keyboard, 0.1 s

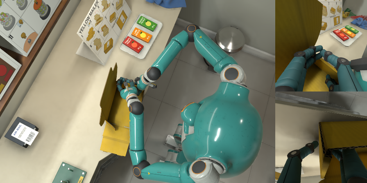R 113 1548 566, -36 93 -2, -16 -9 -98, 12, tips 0 -16 145, 12 13 144, -12 13 145. L 45 1457 579, -28 50 82, 92 -10 37, 0, tips 0 5 145, 12 -4 146, -12 -3 146. Base. Camera 2390, 8 94 33, 100 -9 0

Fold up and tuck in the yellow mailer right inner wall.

R> z4 thumb 0 -3 0 index 0 2 2 middle 0 3 1
